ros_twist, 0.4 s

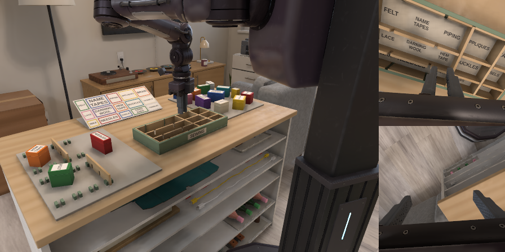R 393 -380 167, -1 0 -100, 0 100 0, 110. L 425 221 106, 0 -1 -100, 64 -77 0, 16. Base. Camera -489 490 467, 87 -28 -41, -31 -95 0

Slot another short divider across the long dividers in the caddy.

right_twist: {linear: {x: 0.000, y: 0.001, z: 0.001}, angular: {x: 0.00, y: 0.00, z: 0.00}}
right_gripper: {position: 0.110}
left_twist: {linear: {x: -0.130, y: 0.184, z: 0.010}, angular: {x: 0.01, y: -0.01, z: 1.66}}
left_gripper: {position: 0.024}
cmd_vel: {linear: {x: 0.000, y: 0.000}, angular: {z: 0.000}}
